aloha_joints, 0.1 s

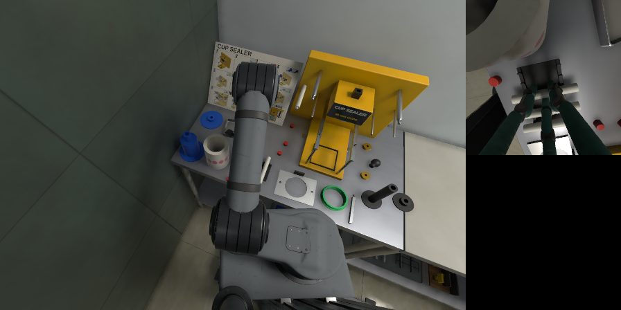R joints -77 85 56 111 -2 15 69, 439 104 21, 0 1 -100, 99 12 0, 27. Torso joints 824. Base. Head -1 60. Camera 7 167 841, 50 -1 -87, -2 -100 0
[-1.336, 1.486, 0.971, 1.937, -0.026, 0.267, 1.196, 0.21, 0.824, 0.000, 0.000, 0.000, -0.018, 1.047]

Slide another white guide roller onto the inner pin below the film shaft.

[-1.335, 1.485, 0.948, 1.948, -0.030, 0.281, 1.192, 0.00, 0.824, 0.000, 0.000, 0.000, -0.018, 1.047]
